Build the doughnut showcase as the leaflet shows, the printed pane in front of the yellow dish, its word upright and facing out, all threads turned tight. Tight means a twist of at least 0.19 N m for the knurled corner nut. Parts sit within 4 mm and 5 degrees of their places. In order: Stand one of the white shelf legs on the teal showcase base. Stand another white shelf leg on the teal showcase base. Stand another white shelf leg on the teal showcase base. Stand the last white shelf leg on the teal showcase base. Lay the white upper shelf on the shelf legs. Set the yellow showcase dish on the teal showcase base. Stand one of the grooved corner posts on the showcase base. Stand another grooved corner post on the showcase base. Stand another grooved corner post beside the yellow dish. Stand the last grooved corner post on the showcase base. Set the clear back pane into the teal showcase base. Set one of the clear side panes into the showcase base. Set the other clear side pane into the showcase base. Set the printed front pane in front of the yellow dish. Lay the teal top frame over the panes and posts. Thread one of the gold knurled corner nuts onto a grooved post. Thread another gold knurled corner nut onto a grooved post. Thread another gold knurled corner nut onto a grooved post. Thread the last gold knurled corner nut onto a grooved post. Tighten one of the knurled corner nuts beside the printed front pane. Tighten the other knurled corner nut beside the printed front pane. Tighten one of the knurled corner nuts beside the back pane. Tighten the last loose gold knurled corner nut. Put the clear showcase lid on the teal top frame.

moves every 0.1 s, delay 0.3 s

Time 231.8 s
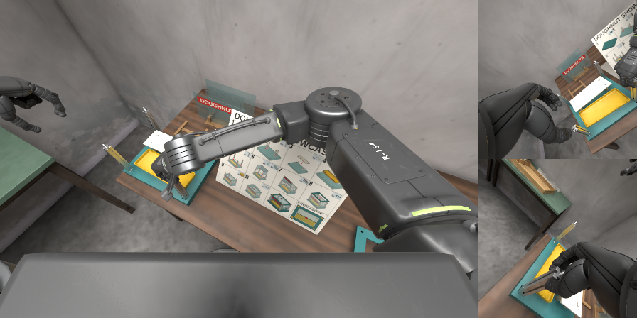C559 R450619306501600501410500544014t514523605i521550606m506550605r491536547l482535543e545563312 L398569317500600499458500409040t512487604i520435605m506435605r492466555l482467550e372542227 E500558

hold
hold
hold
R501500499
R501501499499499501500
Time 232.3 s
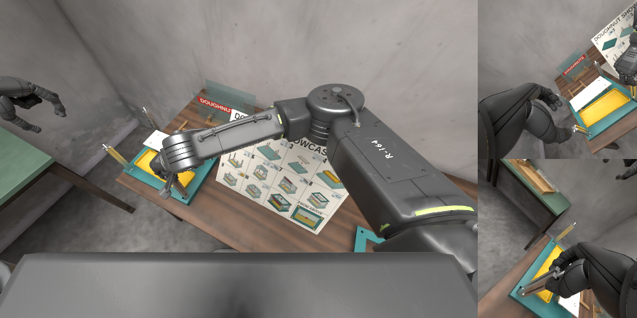C559 R450616306501600501410500544014t514523605i521550606m506550605r491536547l482535543e545562312 L398569317500600499458500409040t512487604i520435605m506435605r492466555l482467550e372542226 E500558

R501503499499499502500
R501503499499499502500
R501504499500499502500
R501504499
R501504499
R501503498
R501503498
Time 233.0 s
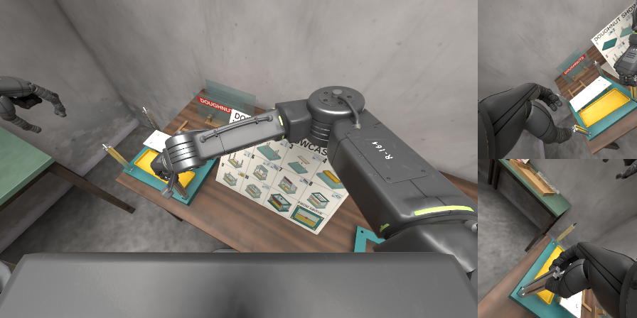C559 R450617306499600500410499543014t514523605i521550606m506550605r491536547l482535543e546563312 L398569317500600499458500409040t512487604i520435605m506435605r492466555l482467550e372542226 E500558

R501503498
R501504499
R501505499
R501506499
R501506499
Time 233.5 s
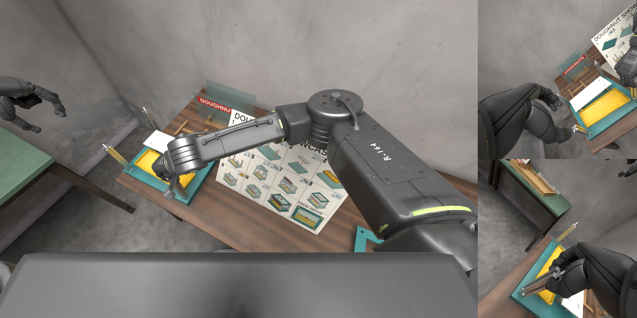C559 R450619306498600500410498543014t514523605i521550606m506550605r491536547l482535543e546565312 L398569317500600499458500409040t512487604i520435605m506435605r492466555l482467550e372542226 E500558

R501506499
R501507499
R501507499
R501507499
R501505499i496486495m499493497
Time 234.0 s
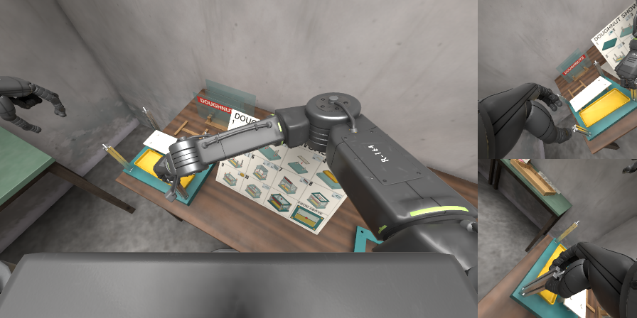C559 R450622306498600500410498543014t514523605i521550606m506550605r491536547l482535543e546566311 L398569317500600499458500409040t512487604i520435605m506435605r492466555l482467550e372542226 E500558

hold
hold
R501501499t503519494i498489496m499494497
Rt501507498i500496498m500498499
Rt500499500i501500500m501500500
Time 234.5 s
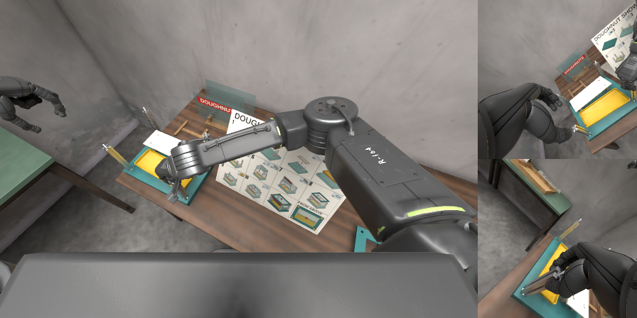C559 R450624306498600500410498543014t513523605i519550606m506550605r491536547l482535543e546568311 L398569317500600499458500409040t512487604i520435605m506435605r492466555l482467550e372542227 E500558

Rt500499500i500501500m500501500
Rt500498500i500502500m500502500
Rt500498500i500502500m500503500
Rt500496500i500506500m500506500r500500501l500500501
Rt500492500i500512500m500511500r500499503l500500502
Rt500492500i500512499m500511500l500499502
Rt500496500r500498505l501498505
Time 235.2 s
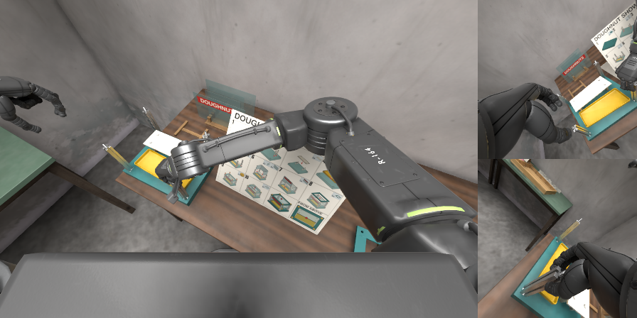C559 R450625306498600500410498543020t513520605i520553606m506552605r491536547l482535543e546568311 L398569317500600499458500409040t512487604i520435605m506435605r492466555l482467550e372542226 E500558

R501499499r500500504l500499503
Ri500501500r500500503l500500503
Rr500500502l500500501
Rr500500502l501500501
R501498499l501500501
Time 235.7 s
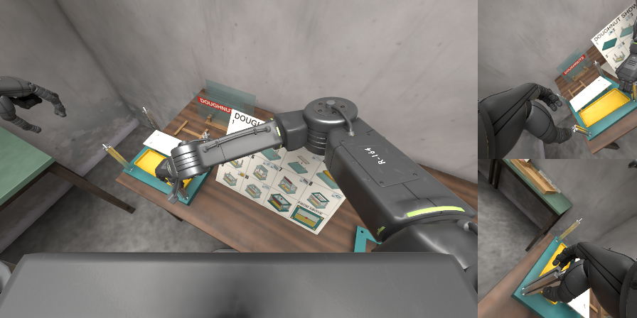C559 R450625306498600500410498543040t513513605i520565605m506565605r491534552l482533547e546568311 L398569317500600499458500409040t512487604i520435605m506435605r492466555l482467550e372542226 E500558

R501490499r500500501
R501481499l500500501
R501472499500500501500r500499501e500482504
R503466500
R512462505499502500500
R525460512499504500500
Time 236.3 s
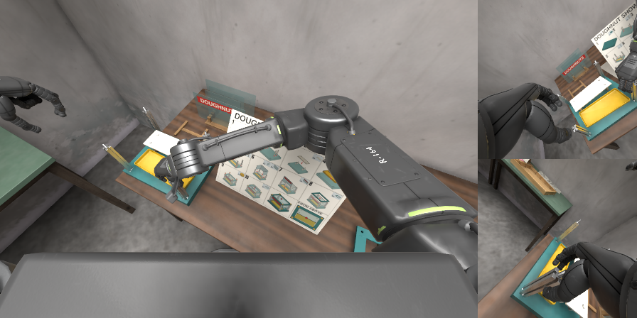C559 R450622306498600500410498543040t513513605i520566605m506565605r491534555l482533549e546567311 L398569317500600499458500409040t512487604i520435605m506435605r492466555l482467550e372542226 E500558

R541464520500506500500
R552469524500507500500
R560474526500508499500e557479497
R563477525500509499500e559479493
R564479524500509499500 Le500500501
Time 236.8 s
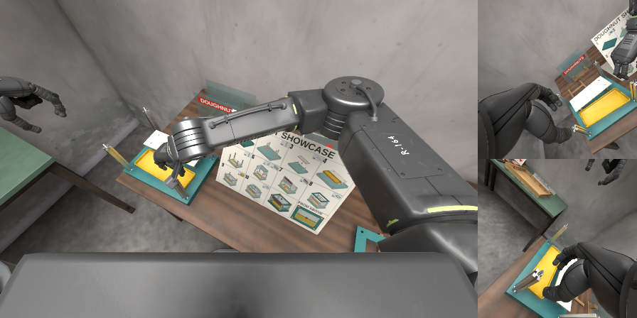C559 R456608309497600500411498546040t513513605i520566605m506565605r491534556l482533550e553558313 L398569317501600499458500409040t512487604i520435605m506435605r492466555l482467550e372542226 E500558

R564480523500509499500
R566480521499508499500
R567482519499508499500
R568482517499509499500
R568482515500509499500
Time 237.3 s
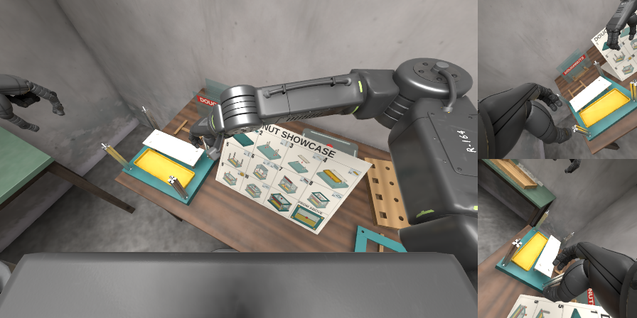C559 R480598320498600500417498556040t513513605i520566605m506565605r491534556l482533550e577549310 L398569317501600499458500409040t512487604i520435605m506435605r492466555l482467550e372542226 E500558

R569482513500509499500
R570483510500509499500
R570484508500509499500
R570484506500508499500e545494450
R570484503499508499500
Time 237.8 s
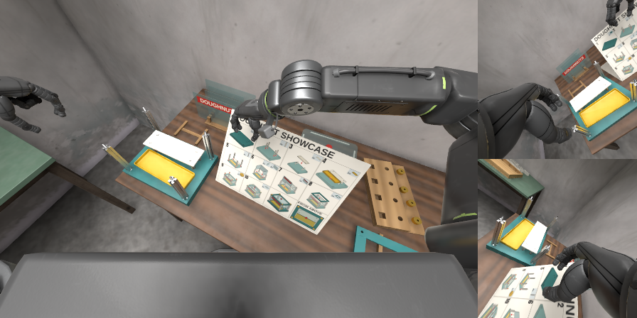C559 R507591327498600500425499566040t513513605i520566605m506565605r491534556l482533550e600546297 L397569317500600499458500409040t512487604i520435605m506435605r492466555l482467550e372542226 E500558

R571484501499509500500
R571484499499509500500
R571485497500509499500
R570485494500509499500
R570485492500509499500
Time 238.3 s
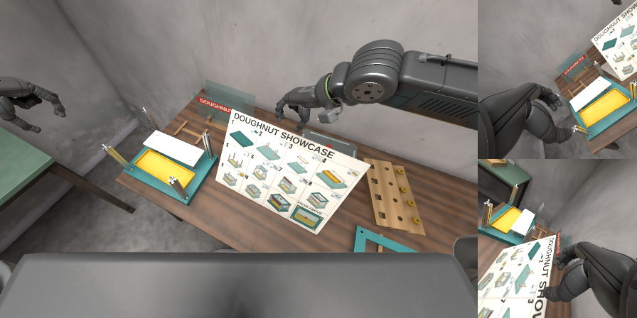C559 R535584330498600500433499574040t513513605i520566605m506565605r491534556l482533550e618544277 L397569317500600499458500409040t512487604i520435605m506435605r492466555l482467550e371542226 E500558

R570485490499509499500
R570485488499508499500
R570485485499508499500
R569486483499509499500
R568486482500509499500
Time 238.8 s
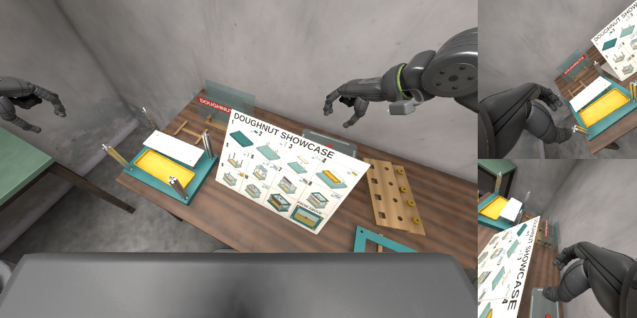C559 R563578328499600500443499582040t513513605i520566605m506565605r491534556l482533550e627546255 L397569317500600499458500409040t512487604i520435605m506435605r492466555l482467550e371542227 E500558

R565487481500509499500e501507461
R556489482500507499500e500507469
R544492485499506500500e499506477
R528494490e499503486
Re499501493
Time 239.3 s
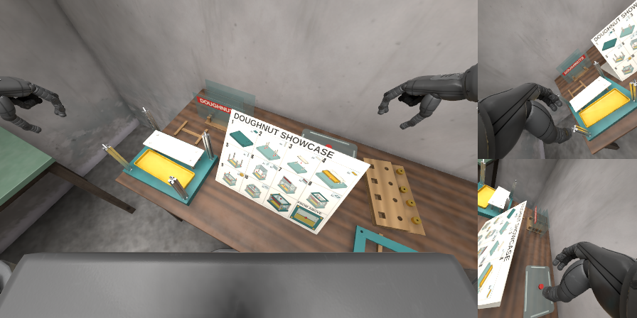C559 R588573323499600500452500588040t513513605i520566605m506565605r491534556l482533550e629548236 L397569317500600499458500409040t512487604i520435605m506435605r492466555l482467550e371542227 E500558

R505499497
R501500498500500499500
hold
hold
B501500497
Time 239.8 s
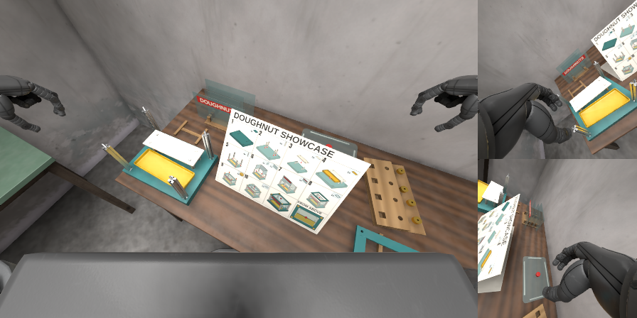C559 R602569318499600499458500591040t513513605i520566605m506565605r491534556l482533550e629549230 L397569318500600499458500409040t512487604i520435605m506435605r492466555l482467550e371542227 E500558

B502501488
B505503473
B507505457
B510507444
B512507435
B514508428
